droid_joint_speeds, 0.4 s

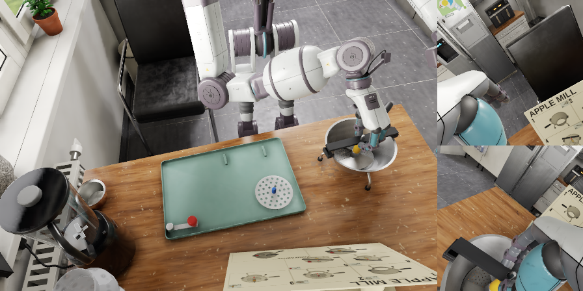R joints 30 2 -59 113 -10 -98 47, 468 201 904, 1 -2 -100, 98 17 1, 17, tips 24 37 153, 35 75 155, 10 74 154. L joints 62 29 -31 101 33 -99 33, 770 184 1175, 0 0 -100, -100 0 0, 119, tips 22 14 152, 30 -130 154, 6 -130 154. Torso joints 560. Camera 962 -180 1645, -59 -5 -81, 8 99 -12

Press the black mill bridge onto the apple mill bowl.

[0.00, 0.01, 0.00, 0.00, 0.01, 0.03, -0.02, 0.98, 0.000, 0.000, 0.000, -0.001, 0.003, 0.002, 0.000, 0.000, 0.000, 0.00, 0.00, 0.00, 0.00, 0.00, 0.00, 0.00, 0.00, 0.000, 0.000, 0.000, 0.000, 0.000, 0.000, 0.000, 0.000, 0.000, 0.000]
